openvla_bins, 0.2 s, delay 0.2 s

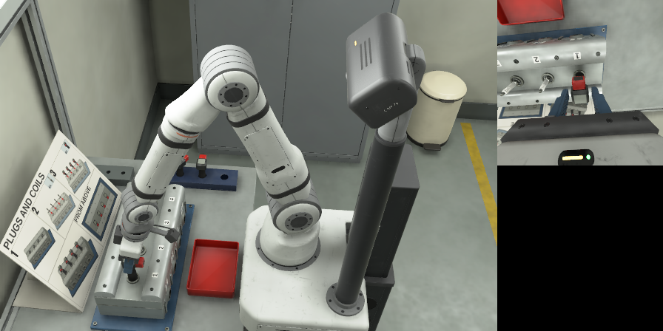R -290 233 1368, -24 67 70, -7 71 -70, 44. Base. Camera 1341, 2 -70 -71

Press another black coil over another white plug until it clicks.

141 94 144 132 112 116 101 128 128 128
